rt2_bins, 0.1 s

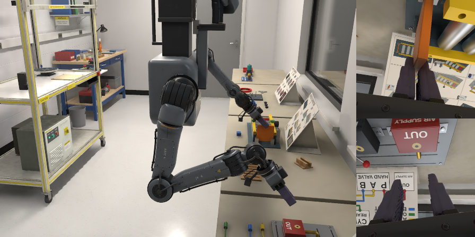R 450 -284 1000, 63 -9 -77, -4 99 -15, 40. L 437 596 973, 71 -1 -71, 1 100 0, 10. Base. Camera 235 -1415 1657, -15 94 -31, 99 16 0

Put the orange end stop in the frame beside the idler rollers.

0 128 128 128 128 128 128 147 128 128 126 128 128 128 254 128 128 128
